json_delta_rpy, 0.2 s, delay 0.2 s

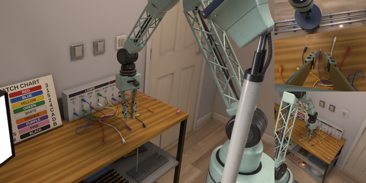R 624 109 95, -12 4 -99, 30 96 0, 25. Camera -284 1011 849, 62 -66 -43, -71 -70 4

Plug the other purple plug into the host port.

{"arm": {"position": {"x": 1.1, "y": 0.0, "z": -22.0}}}
